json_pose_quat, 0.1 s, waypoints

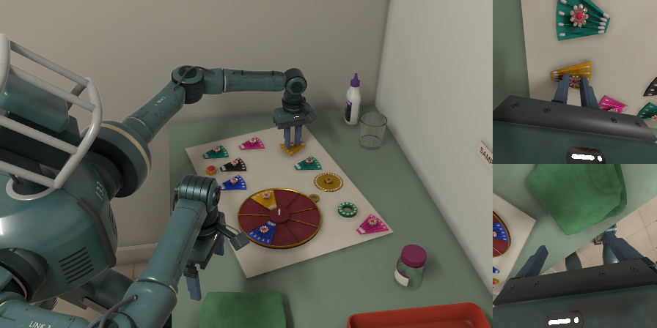R 349 45 153, 0 0 -100, 0 -100 0, 110. L 352 683 30, 0 -2 -100, -79 -62 1, 21. Base. Camera 672 -567 963, -28 73 -62, 94 33 -3
{"right": {"position": [0.349, 0.045, 0.153], "rotation": [0.000, 1.000, 0.000, 0.000], "gripper": 0.110}, "left": {"position": [0.352, 0.683, 0.030], "rotation": [0.007, 0.899, -0.437, 0.003], "gripper": 0.021}, "base": [0.000, 0.000, 0.000]}

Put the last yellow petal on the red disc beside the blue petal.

{"left": {"position": [0.353, 0.678, 0.048], "rotation": [0.007, 0.899, -0.438, 0.005], "gripper": 0.018}}
